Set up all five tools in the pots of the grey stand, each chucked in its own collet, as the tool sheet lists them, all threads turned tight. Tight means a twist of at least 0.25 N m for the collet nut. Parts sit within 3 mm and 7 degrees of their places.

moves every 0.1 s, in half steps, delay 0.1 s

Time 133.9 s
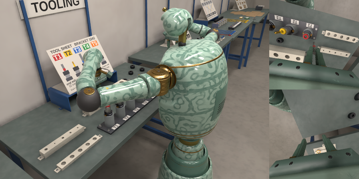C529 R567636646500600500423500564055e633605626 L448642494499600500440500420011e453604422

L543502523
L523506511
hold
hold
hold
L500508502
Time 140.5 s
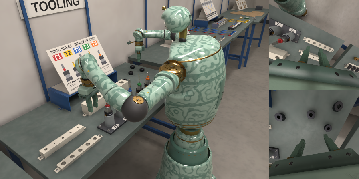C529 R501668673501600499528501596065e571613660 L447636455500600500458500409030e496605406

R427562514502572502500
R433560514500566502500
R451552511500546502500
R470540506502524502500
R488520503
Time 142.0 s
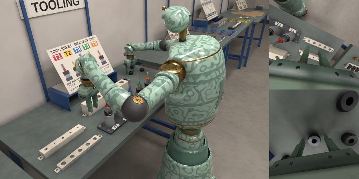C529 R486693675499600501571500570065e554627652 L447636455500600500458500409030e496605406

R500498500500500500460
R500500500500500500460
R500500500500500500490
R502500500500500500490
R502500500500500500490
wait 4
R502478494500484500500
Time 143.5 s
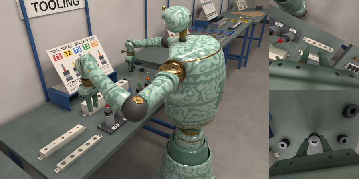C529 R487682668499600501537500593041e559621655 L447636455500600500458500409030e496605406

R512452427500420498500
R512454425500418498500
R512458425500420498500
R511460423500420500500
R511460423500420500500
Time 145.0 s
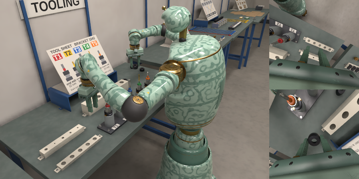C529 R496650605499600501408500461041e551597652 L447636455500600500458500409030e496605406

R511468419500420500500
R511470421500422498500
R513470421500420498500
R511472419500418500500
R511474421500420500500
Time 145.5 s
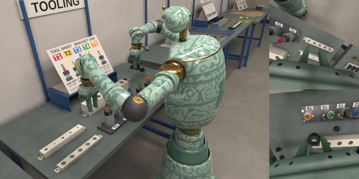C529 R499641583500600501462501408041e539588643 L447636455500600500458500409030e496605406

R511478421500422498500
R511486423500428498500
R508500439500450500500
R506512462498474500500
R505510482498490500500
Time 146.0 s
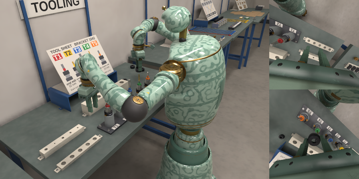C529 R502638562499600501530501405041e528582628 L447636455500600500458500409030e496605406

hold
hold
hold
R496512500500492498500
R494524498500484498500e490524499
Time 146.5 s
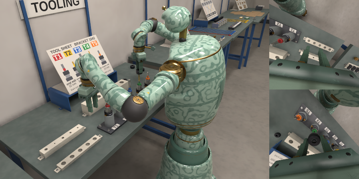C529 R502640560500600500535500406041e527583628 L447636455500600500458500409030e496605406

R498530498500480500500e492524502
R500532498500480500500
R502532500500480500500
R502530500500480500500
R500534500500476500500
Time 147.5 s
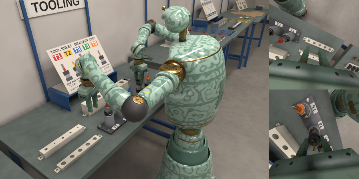C529 R501658560500600500568500426041e525584625 L447636455500600500458500409030e496605406

R500516502500498500500
R500514500
R500508500
hold
hold
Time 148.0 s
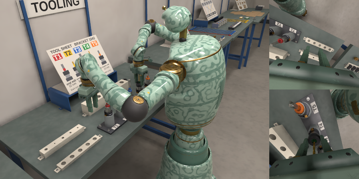C529 R501661560500600500568500427041e524585625 L447636455500600500458500409030e496605406

hold
Re498490494
Re505462484
Re509444475
Re510438467
R500502502502506500500e510440461
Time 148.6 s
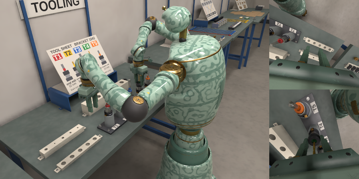C529 R501661560501600499569499427041e526578622 L447636455500600500458500409030e496605406

R500502502502542500500e506462474
R502502502502584502500
R502502502500602502500
R500502500500608500500
R500502500502608500500
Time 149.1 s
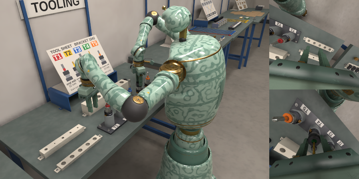C529 R501661560500600499513499401040e527570617 L447636455500600500458500409030e496605406

R500502500500608500500e502492494
R500502500500608500500
R500502500502608500500
R500502502500606500500
R500502502500606502500
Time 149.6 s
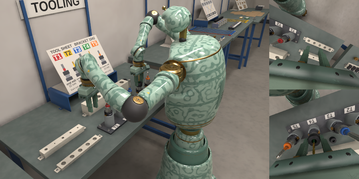C529 R501661560500600500422500438040e527568616 L447636455500600500458500409030e496605406

R500502502502608500500
R500502502500608500500
R500502502500608500500
R500502502502608500500
R500502502502608500500e502490492
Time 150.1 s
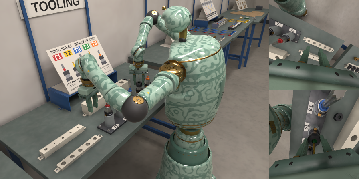C529 R501661559500600500403501525040e527568615 L447636455500600500458500409030e496605406

R500502502500608500500
R500502502500608502500
R500502502502608502500
R500502502502606500500
R500502502500608500500
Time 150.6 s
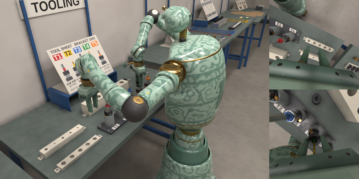C529 R501661560500600500471500596040e528566614 L447636455500600500458500409030e496605406

R500502502500608500500
R500502504502606500500
R500502504502608500500e503486488
R500502504500610500500
R502502502502608500500
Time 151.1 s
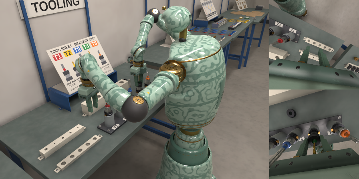C529 R501661560500600500567500574040e528564612 L447636455500600500458500409030e496605406

R502502502502606500500
R502502502500606500500
R502502502500604500500
R502502502502584500500
R502502502502558500500
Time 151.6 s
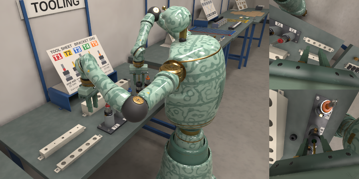C529 R501661560500600500597500476040e529561609 L447636455500600500458500409030e496605406

R500502502500546500500e503488486
R504502502500544500500e516454437
R502502502502546500500e528434396
R502502504502560500500
R500502504502574502500
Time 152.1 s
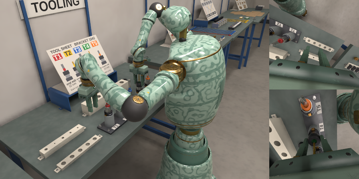C529 R501662559501600499576499435040e535550591 L447637455500600500458500409030e496605406

R500500504504586502500
R498500504504598502500
R500498504502586502500
R500498504500546502500
hold
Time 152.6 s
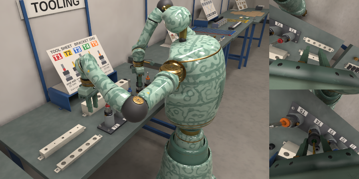C529 R502662559501600498513498401040e541546568 L447636454500600500458500409030e496605406

hold
hold
R498500504502500500512
hold
hold
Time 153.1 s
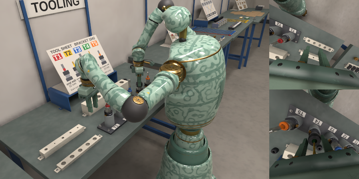C529 R501662560500600498507498400053e541546567 L447636455500600500458500409030e496605406

hold
R502500498502484500500
R500502500504442500500
R500500500502408500500
R502500500500396500500e484500561
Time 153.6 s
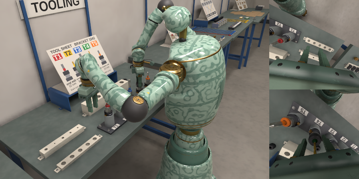C529 R501662560501600500537500407052e540546570 L447636455500600500458500409030e496605406

R504500500500394500500e479506579
R502500500500394498500e475514588
R500500498500394498500e473524590
R500500498500394500500e478526575
R500498500500394502500
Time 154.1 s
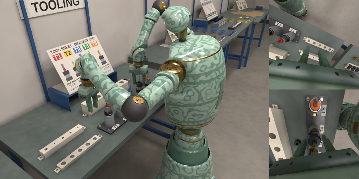C529 R501662560501600500596499473052e535549589 L447636455500600500458500409030e496605406

R500498500500394500500
R502500500502394500500
R500500500500394500500
R500500500500394500500
R502500500500392500500
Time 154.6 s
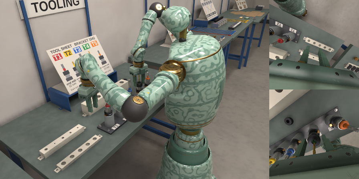C529 R501662560500600500573500569052e532555601 L447636455500600500458500409030e496605406

R502500500500394500500
R500498500500394500500
R500498500500394500500
R502500500500394500500
R502500500500394500500e497510510
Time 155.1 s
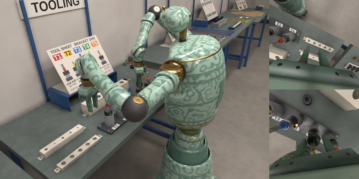C529 R501662560500600500479500598052e530560608 L447636455500600500458500409030e496605406

R500500500500394500500
R500500500500392500500
R502500500500392498500
R502498500500394498500
R500498500500396500500e498506504
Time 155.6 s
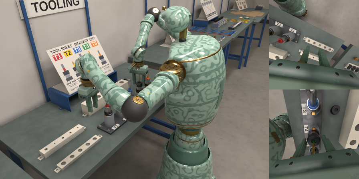C529 R501662560500600500405500531052e528563611 L447636455500600500458500409030e496605406

R500500500500394500500
R502500500500394500500
R502500500500394500500
R502500500500394500500
R500498500500394500500e498504500
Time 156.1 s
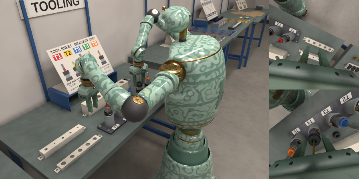C529 R501662560500600500424500435052e528566614 L447636455500600500458500409030e496605406

R500498500500392500500
R500500500500394500500
R502500500502394500500
R500500500502394500500
R500500500500394498500
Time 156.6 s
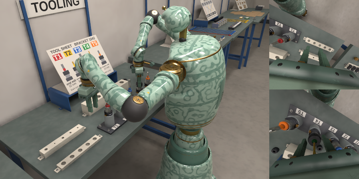C529 R501662560500600500517500401052e527567615 L447636455500600500458500409030e496605406

R502498500500410498500e500500500
R502498500500452500500
hold
hold
R500500500500502500460
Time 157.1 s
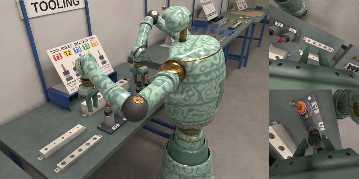C529 R501662560500600500572500430052e527568615 L447636455500600500458500409030e496605406

R500500500500500500460
R500500500500500500490
R500500500500500500490
R500500500500518500490
R500500502500560500500
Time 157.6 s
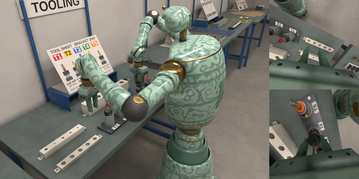C529 R501662560500600500571500430041e527568615 L447636455500600500458500409030e496605406

R500500502500592500500
R500500502500604500500
R500500502500608502500e502494492
R500500502500606502500
R500500502500606500500
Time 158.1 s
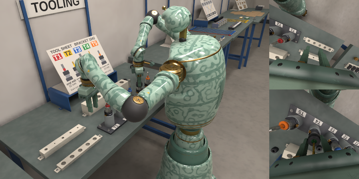C529 R501662560500600500498500400041e527567615 L447636455500600500458500409030e496605406

R500500502500606500500
R500500502500608500500e504488492
R500500502500608502500
R500500502502608502500
R500500502500606500500
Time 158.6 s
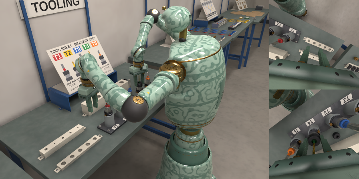C529 R501662560500600500409500459041e528565612 L447636455500600500458500409030e496605406

R500500502500606500500
R500500502500606502500
R500500502502606502500e503486486
R500500502502608500500
R500500502500606502500
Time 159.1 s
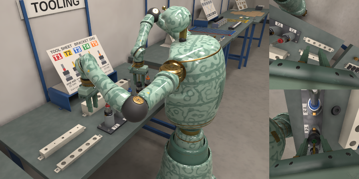C529 R501662560501600500412501548041e528563611 L447636455500600500458500409030e496605406

R500500502500606502500e505486484
R500500502502608500500
R500500502502606500500
R500500502502606500500
R500500502502606500500
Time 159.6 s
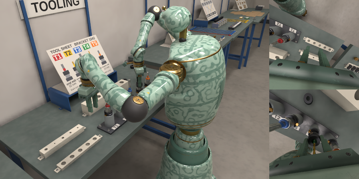C529 R501662560501600499496501600041e529560607 L447636455500600500458500409030e496605406

R500500502502606502500
R500500502502606502500e508478467
R500500502502606500500
R500500502500606500500
R500500502500606500500
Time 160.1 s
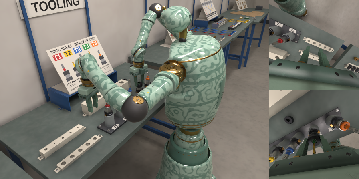C529 R501662560500600500588500547041e532554599 L447636455500600500458500409030e496605406

R500500502500608500500
R500500502502608500500
R500500504502606500500
R498500504500606500500
R500500502500604500500e516480439
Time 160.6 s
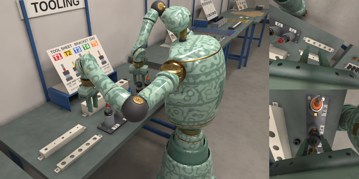C529 R501662560501600500586499449041e534550590 L447636455500600500458500409030e496605406

R500500502502602502500
R498500504504604502500
R498498506502592502500
R498498506502550502500
R498498506502514502500
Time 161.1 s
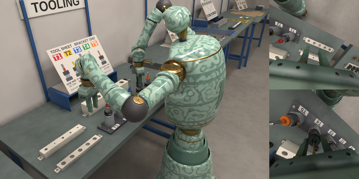C529 R501662559501600498517498401041e540546569 L447637454500600500458500409030e496605406

hold
hold
hold
R498500504504500502512
hold
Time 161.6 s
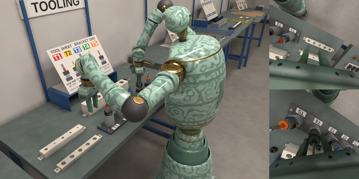C529 R501662559501600498510498401041e541546567 L447636454500600500458500409030e496605406

hold
hold
R502498498500486500500
R502500498500448498500
R502500500502414498500
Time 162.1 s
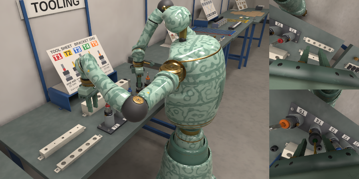C529 R501662560500600500520500402053e540546568 L447636455500600500458500409030e496605406

R502500500500400500500e485502555
R502500498500398500500e480506573
R502500500500400498500e479512577
R502500500500400498500e477520584
R500500500500398500500e477526580
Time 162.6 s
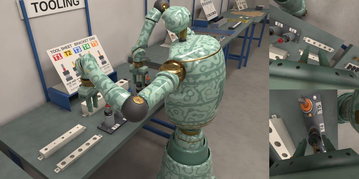C529 R501662560501600500587499451053e536548582 L447636455500600500458500409030e496605406

R500498500500400502500
R500498500500400500500
R502500500502400500500
R500500500500400500500
R502500500500400500500
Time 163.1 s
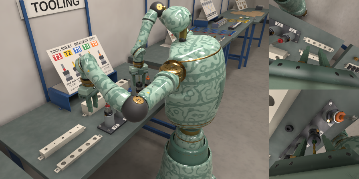C529 R501662560500600500589500545053e532553598 L447636455500600500458500409030e496605406

R500500500500400500500
R500498500500398500500
R500498500500398500500
R502500500500398500500
R502500500500400500500
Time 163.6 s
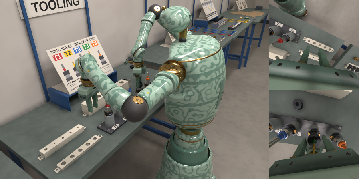C529 R501662560500600500503500600053e530559607 L447636455500600500458500409030e496605406

R502500500500400500500
R500500500500400500500
R500500500500400500500e496510508
R502498500500400500500
R502498500500398500500
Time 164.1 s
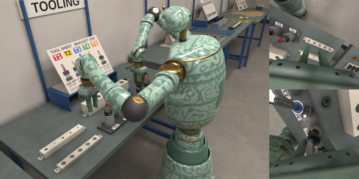C529 R501662560500600500425500566053e529562610 L447636455500600500458500409030e496605406

R500500500500398500500
R500500500500400500500
R502500500500400498500e498504502
R502498500502400500500
R500498498500398500500
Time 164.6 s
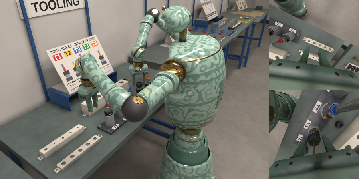C529 R501662560500600500406500466053e528565612 L447636455500600500458500409030e496605406

R500500500500398498500
R500500500500400500500
R502500500500398500500
R502500500500400500500
R500498500500412500500e500500500
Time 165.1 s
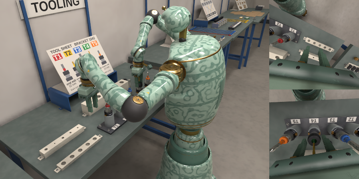C529 R501662560500600500467500406053e527567614 L447636455500600500458500409030e496605406

R500498500500450500500
hold
R502500500
R502500500502500500460
R502500500502500500460
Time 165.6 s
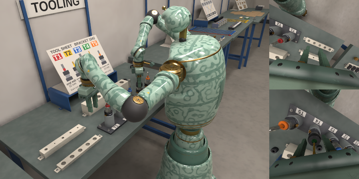C529 R501662560500600500508500400053e527567615 L447636455500600500458500409030e496605406

R500500500500502500490
R500500502500502500490
R500500502500512500490
R500500502500552500500
R500500502500588500500
